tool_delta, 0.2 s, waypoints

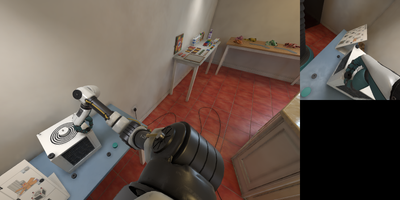R -359 568 378, 0 100 0, -63 0 -77, 18, tips 15 27 124, 24 60 125, 7 59 125, -10 43 56, -22 41 51. Base. Head -64 42. Camera 795, 0 67 74, 100 0 0

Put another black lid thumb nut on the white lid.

R500500500500500564485t501514497i499493498m499493497r500500500l501499501 B500500500 E501500
